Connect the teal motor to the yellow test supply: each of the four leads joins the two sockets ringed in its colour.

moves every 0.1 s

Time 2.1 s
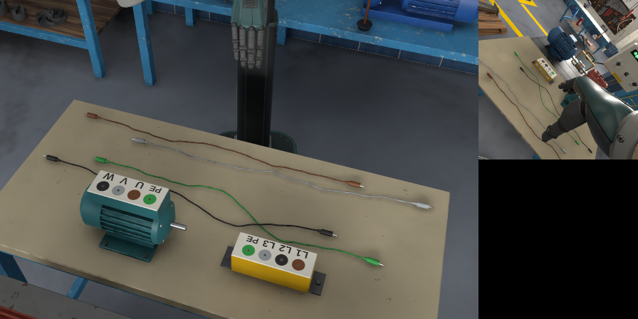C547 R511692519500600500501500400096t515488623i521606624m504606625r487607622l472604602e435672559

R501500501
Rm500498500
Ri498500500m500481499r500489501l500498501
Ri496500500m500456485r500458494l502476507
Ri495500500m502445462r502437467l506446496
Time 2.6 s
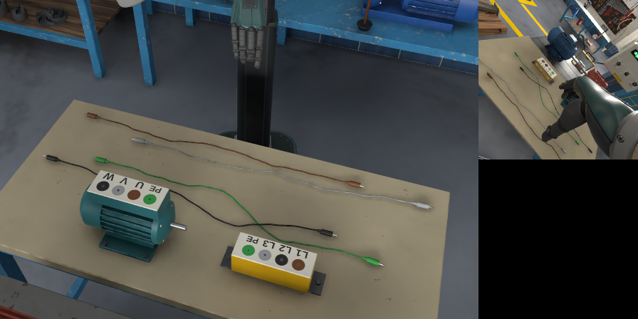C547 R511693519500600501501501400085t515488623i518605624m504571617r487576620l473588608e435672559

Rm502460457r503450448l507440468
Ri498500500m502483470l505463455
Rr501497480l501490465
Rm500499494l500500486
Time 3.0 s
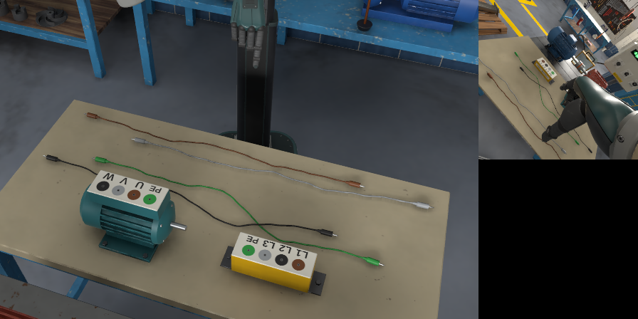C547 R511693519500600501501501400071t515488623i515605624m506543579r490539570l478538564e435672559

Rm500500495r500501495l500501494
B503502497
Rr500500498 B511509489
R502499501r500500499 B521518478
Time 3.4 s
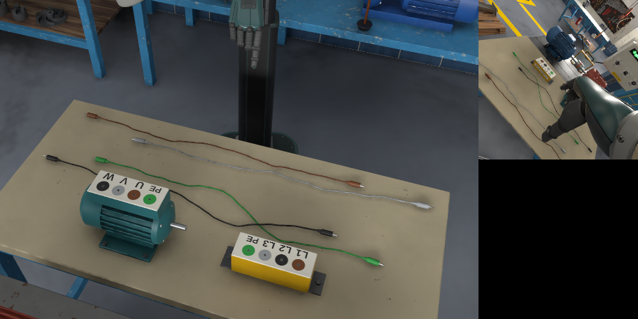C547 R510692517500600500499500400072t515488623i515605624m506543574r490540567l478539560e436672559

B532526467
B540531459
B546535454
B547537452
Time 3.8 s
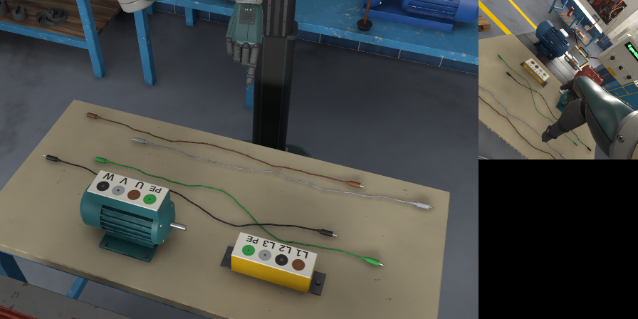C547 R508692501500600501487501401071t515488623i515606624m506543574r490540566l479539560e439672553

B546536453
B542532457
B536527463
B527521472
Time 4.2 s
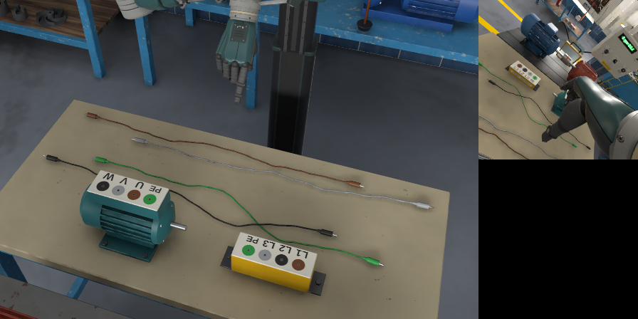C547 R503693486500600501475501403071t515488623i515606624m506543574r490540566l479539560e440672546

B516513482
R501499503
hold
hold
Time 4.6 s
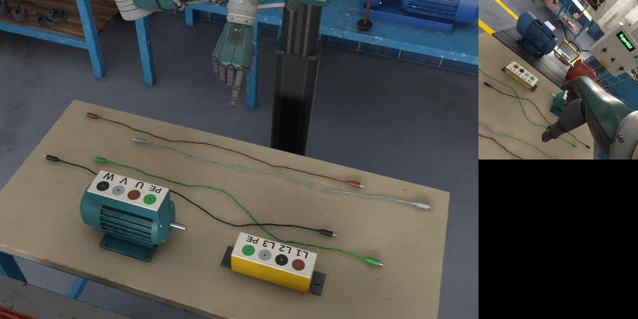C547 R502692485500600500473500404071t515488623i515606624m506543574r490540566l479539560e441672545

hold
hold
hold
hold
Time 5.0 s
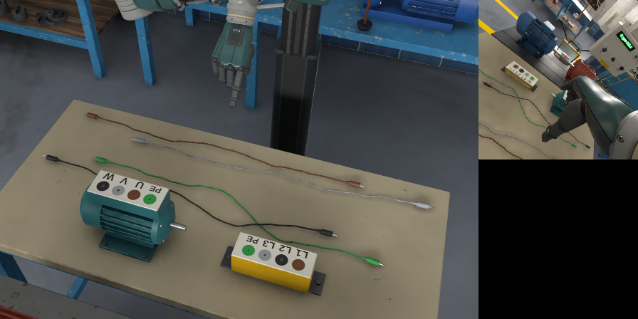C547 R502693484500600501473501404071t515488623i515606624m506543574r490540566l479539560e441672544

hold
hold
hold
hold
hold
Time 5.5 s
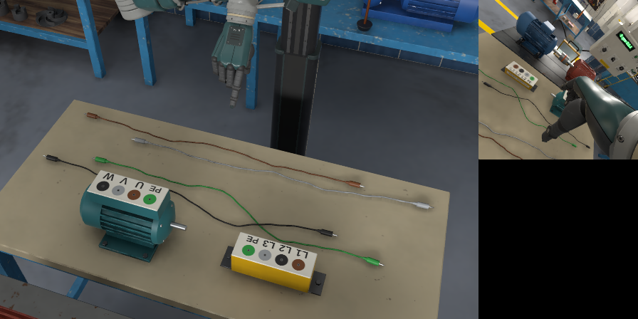C547 R502692484500600501473501404071t515488623i515606624m506543574r490540566l479539560e441672544

R504501501500500498500
R506502502500500496500
R509504503501500493500e495501505
R512505503502500490500e494500506
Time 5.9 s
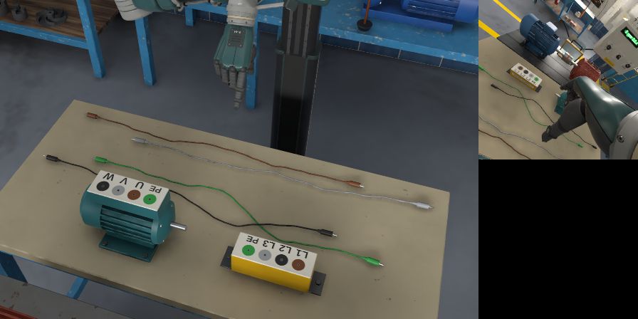C547 R505694485508600502473504404071t515488623i515606624m506543574r490540566l479539560e440673545

R515506504502501486500e493502508
R518506505503501483500e494504508
R521506507504502480500e492504510
R523504509505503477500e491504512
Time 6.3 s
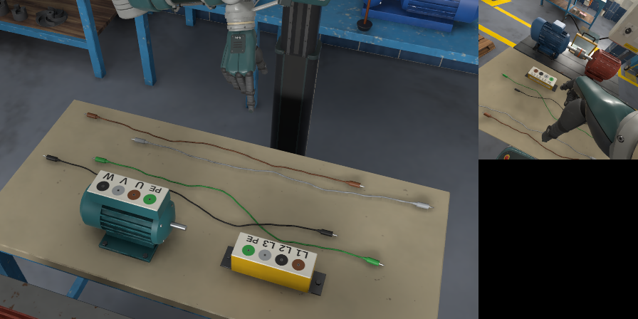C547 R513696487533594506473515405071t515488623i515606624m506543574r490540566l479539560e438674548

R525502510506504474500e491505513
R526498511508506471500e489504515
R527494512510508468500e489505516
R526489512512510465500e490506517
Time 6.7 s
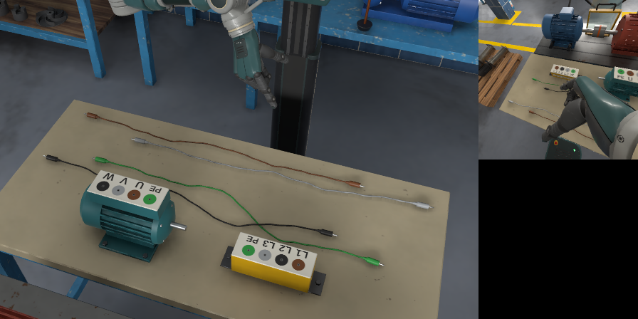C547 R526694492571570511476538411071t515488623i515606624m506543574r490540566l479539560e434675554

R524484511515511462500e489507519
R519478509517513460500e488505521
R513472505520515458500e488504522
R506467501522517457500e488504523
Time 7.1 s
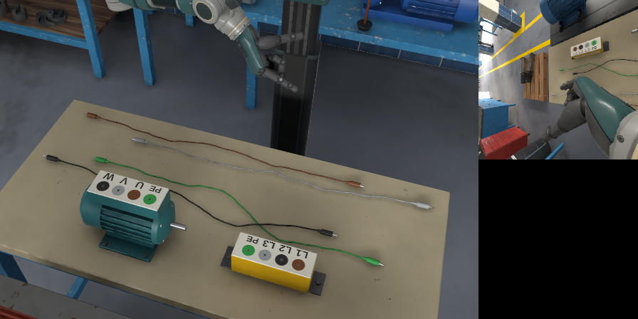C547 R534682494599515504492570429071t515488623i515606624m506543574r490540566l479539560e429677562

R498465496524518455500e489503523
R488464491526519454500e489505525
R477465484527521453500e490503525
R466469480527522452500e491502525
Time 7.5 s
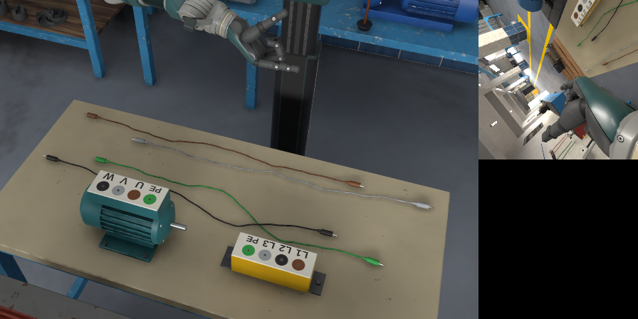C547 R526664488584455469530585457071t515488623i515606624m506543574r490540566l479539560e425678571

R455476478528523451500e491504527
R444484476528523451500e492504527
R436494477526524450500e493502526
R429505480525526451500e495501524
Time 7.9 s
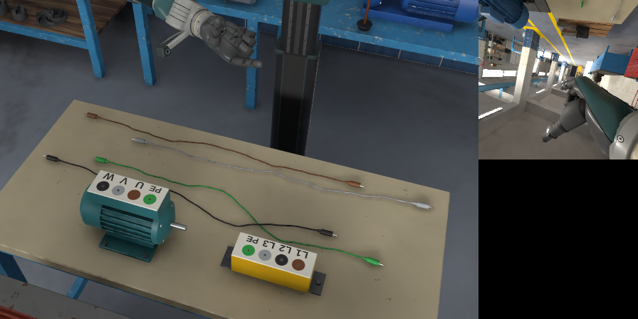C547 R498659476521436426573560469071t515488623i515606624m506543574r490540566l479539560e421678582

R425515486523527452500e495500525
R422524493521528453500e495499526
R423532502519529454500e496498525
R425539511517531456500e497497523
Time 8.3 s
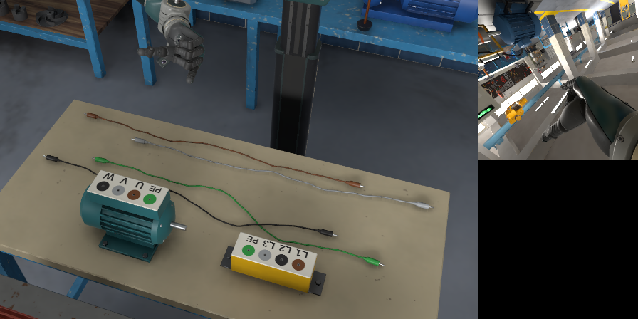C547 R461671474453471417583517447071t515488623i515606624m506543574r490540566l479539560e420677593

R429543520515532460500e497494523
R435545528512532463500e498495522
R441545536510533467500e499495520
R449544541509533471500e498494520
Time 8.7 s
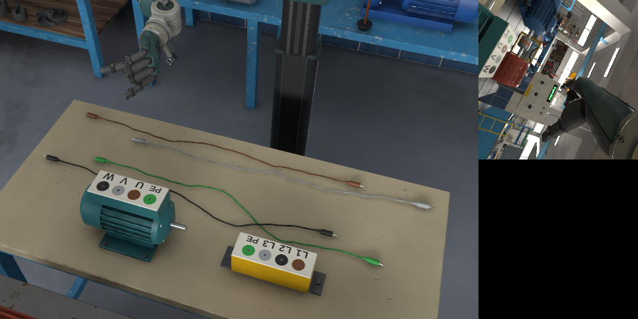C547 R432693488417519448551492415071t515488623i515606624m506543574r490540566l479539560e419675602

R457541545508532475500
R464536547507530478500
R471531547506529482500
R477527545505527485500
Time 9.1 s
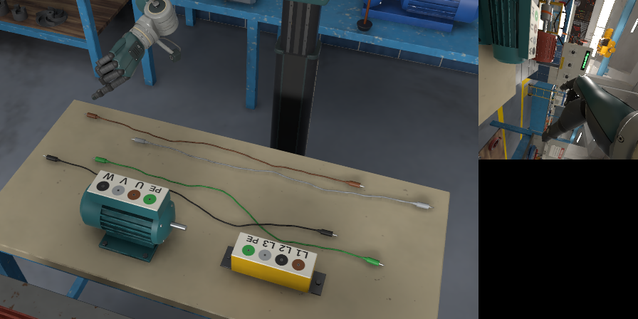C547 R417709509413549489507491401071t515488623i515606624m506543574r490540566l479539560e419672609

R482523542504524488500
R487517538504521491500
R491513534504518493500
R494510528503515495500
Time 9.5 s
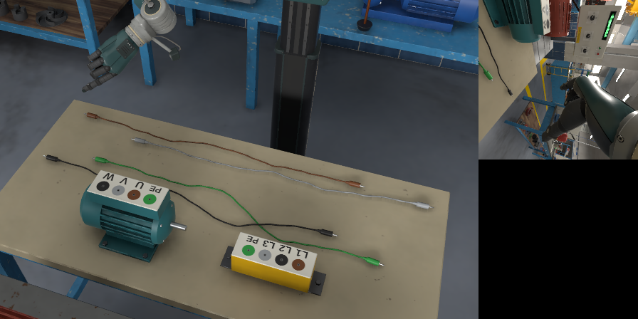C547 R411717526421560517477498403071t515488623i515606624m506543574r490540566l479539560e419671613

R496507522502511496500
R498504515501508498500
R500502508501504499500
hold
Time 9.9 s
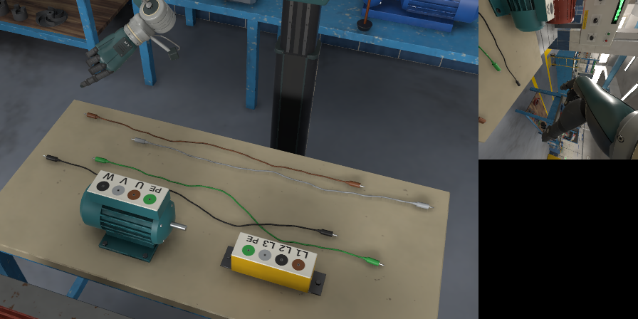C547 R410719531425562525468500405071t515488623i515606624m506543574r490540566l479539560e419670614

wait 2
R501499501
hold
R501501500
R501504499t500503501i500497501
R501508497t500509502i500492502
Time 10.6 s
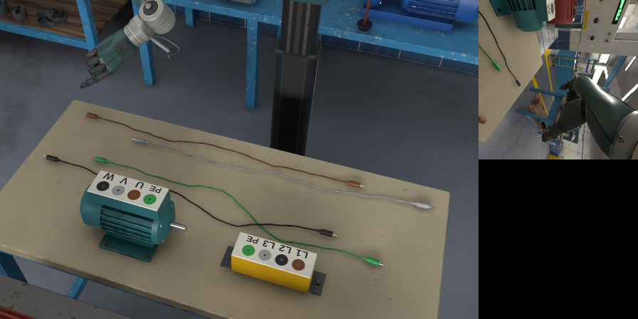C547 R410720531425562525468500405071t515488623i515605624m506543574r490540566l479539560e419670614

R501512495t500511501i500489501
R500517493t500512500i500488499
R499519492t500509497i500489493
R499521492t500509492i500488486
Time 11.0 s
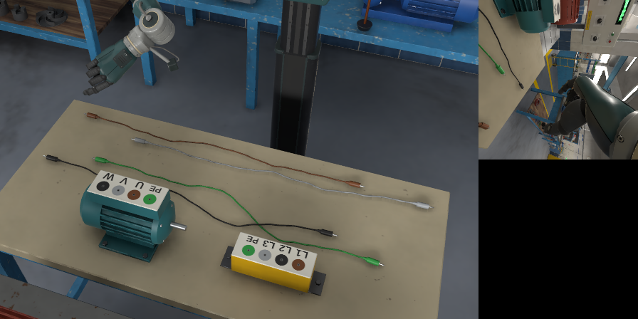C547 R409727528425562525468500405048t515503624i515588623m506543574r490540566l479539560e419674610

R499521492t500512484i500488484
R499521492t501510485i501490489e500506490
R499520492t501510490i502490496
R499520492t501511496i501494499
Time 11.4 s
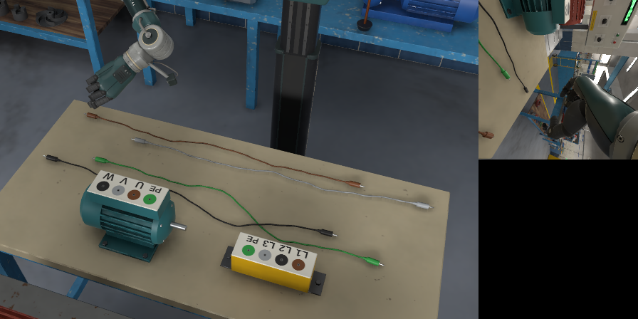C547 R408736524425562525468500405027t516517608i517574608m506543574r490540566l479539560e419677606

R499522492500499500500i500495500
R499521492t500502500i500497500
R500521492t500499500
R499520492t500499500
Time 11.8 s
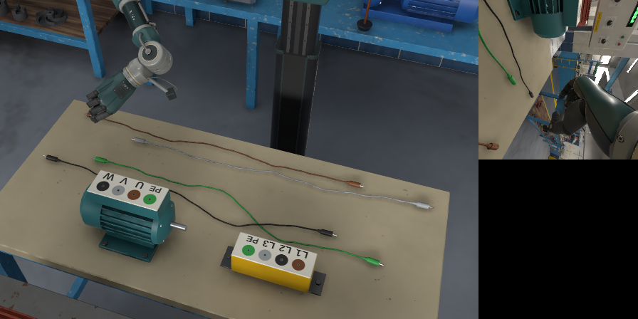C547 R407746521425562525469501405017t517523607i517568608m506543574r490540566l479539560e420682601

R499520491t500501500
R499521491500499501500t500504499i501495499m500500499r500500499l500500499
R499521492t500502500i500499500m500501500r500501500l501500500
R499521492t500504499i500497499
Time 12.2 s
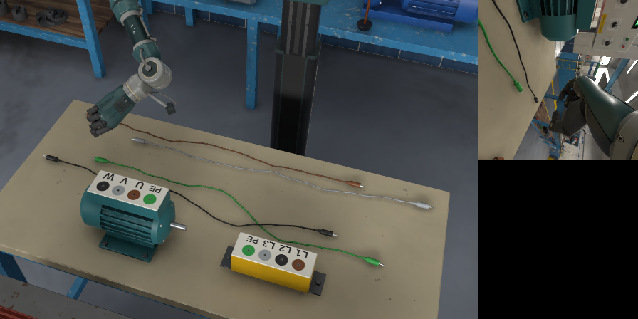C547 R406755517425561525469500405014t517526606i518566607m506543573r490540566l479539559e421687596

R499521492t500501500i499502500m500500501r500500501
R499520492499499500500
R500521492i500502501e504509489
R500522494
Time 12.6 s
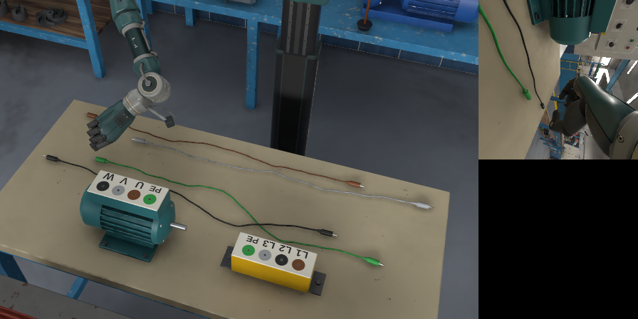C547 R405764513425561524470500405013t517527606i517568607m506543574r490540567l479539560e423692592

R500522495
R500521497
R501517499
R501512500
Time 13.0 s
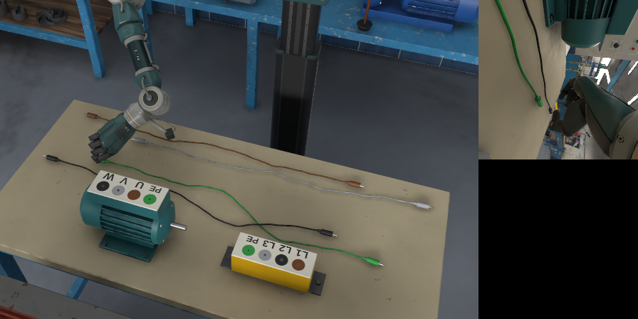C547 R404774511425562524470500405014t517527606i517568608m506543574r490540567l479539560e426697588

R501507501
hold
hold
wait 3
R502498501
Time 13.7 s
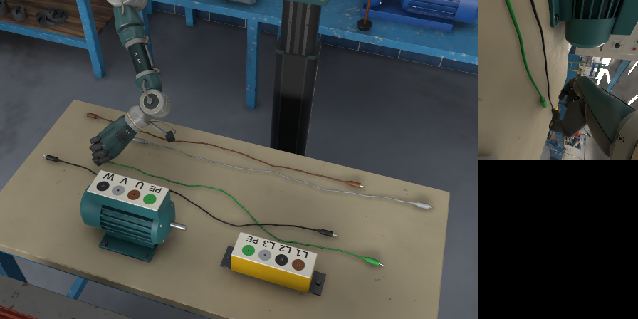C547 R404776511425562523470500405014t517527606i517568608m506543574r490540567l479539560e426698588

hold
hold
R501500501
R501503501
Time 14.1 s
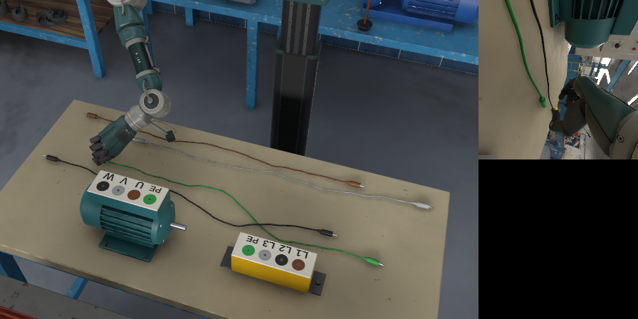C547 R404776511425562523470500405014t517527606i517568608m506543574r490540567l479539560e426698588

R501506502500499500500
R500512502
R500516502500498500500
R501517502
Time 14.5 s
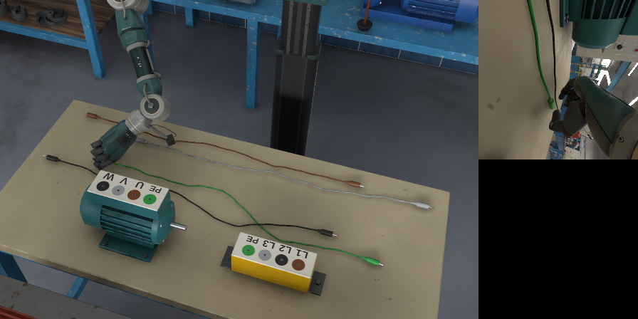C547 R404781512424562522472500404014t517527606i517568608m506543574r490540567l479539560e427700588

R501515501
R501510501
R501506500
hold
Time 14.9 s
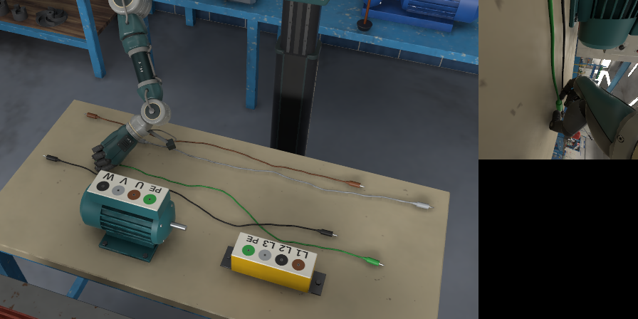C547 R404785512424562522472500404013t516527606i517567608m506543574r490540567l479539560e429703587

hold
Rt501502501i500497500
Rt501504500i500495500
hold
Rt501503500i500495500
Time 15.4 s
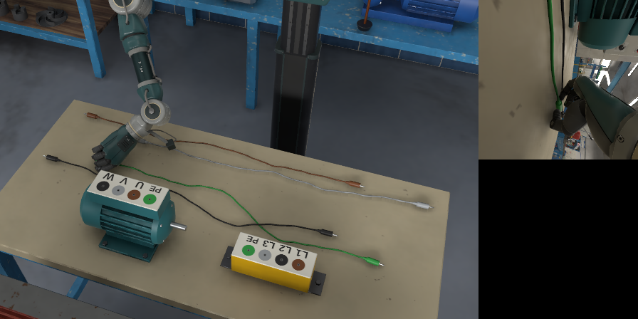C547 R404785512424562522472500404009t517530606i517565608m506543574r490540567l479539560e429703587

Ri501495500
Rt501502501i501495500
Rt501502500i501495500
Rt501503500i501495500
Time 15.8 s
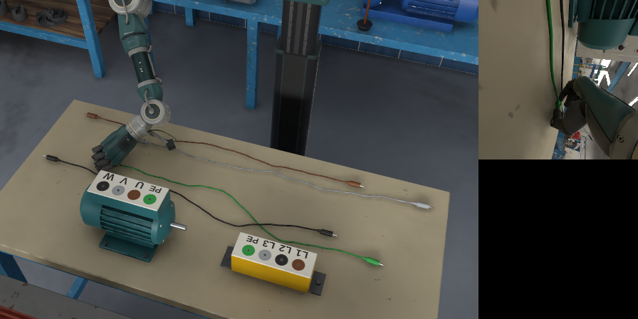C547 R404785511424562522472499404005t517532606i518561608m506543574r490540567l479539560e429703587

Rt501503500i501495500
Rt500503500i500494500
Rt500499500i500498499r500500499
Rt501501498i501497497m500500498r500500498l500500499
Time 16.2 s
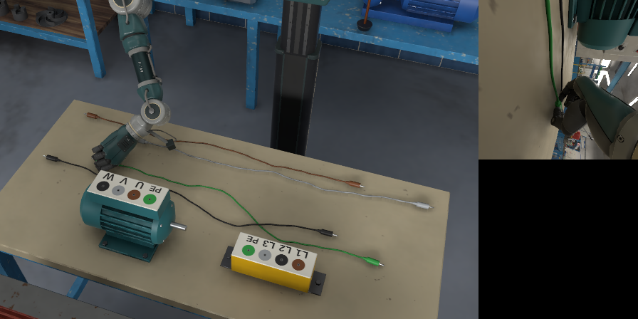C547 R404785511424562522472499404003t517533607i518559609m506543574r490540566l479539560e429703586

Rt501504497i501494496m500500497r500500497l500500497
Rm500500497r500500497
Rt501505498m500500497r500500497l501500497
R502500502m500500497r500500497
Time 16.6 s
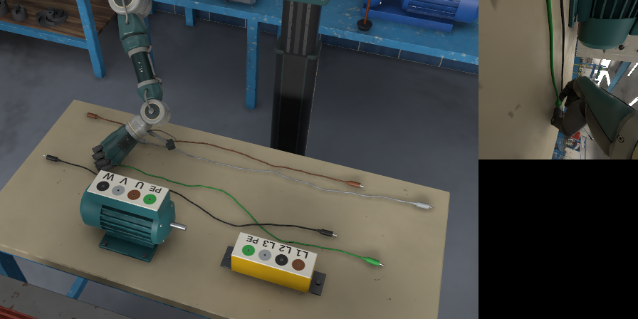C547 R404785512424562522472499404002t517534605i518559607m506543571r490540563l479539557e429703587

R502498502m500500497r500500497l500500498
R502494502m500500497r500500497l500500498
R502488502t501504499i501494498m500500497r500500497l500500498
R501482501t500502499i500496499m500500497l500501498e494488502
